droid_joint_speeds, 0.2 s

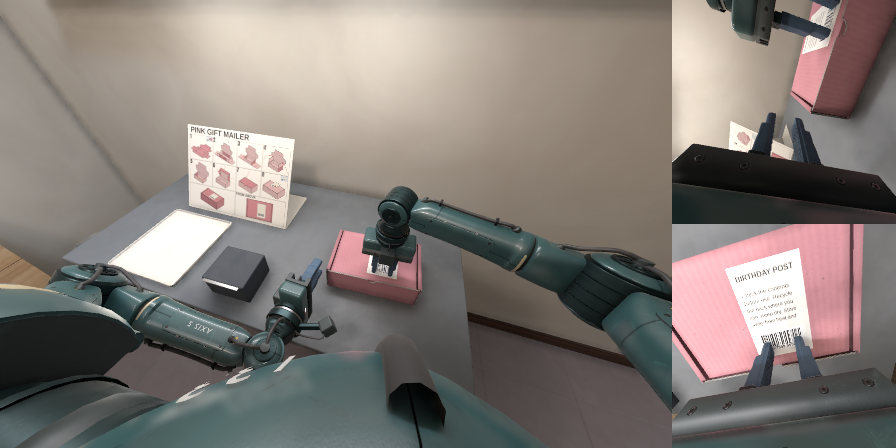R joints 69 15 -83 86 69 -90 71, 459 -17 85, 1 0 -100, -3 -100 0, 30. L joints 39 49 -101 129 -52 -83 12, 394 137 124, 98 -11 -15, -15 1 -99, 24. Torso joints 383. Base. Head 14 44. Camera 108 19 565, 70 17 -69, 24 -97 0

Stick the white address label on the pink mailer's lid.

[0.00, 0.00, 0.00, 0.00, 0.00, 0.00, 0.00, 0.73, 0.01, 0.01, 0.01, 0.00, 0.01, 0.01, 0.00, 0.78, -0.001, 0.000, 0.000, 0.00, 0.00, 0.00]
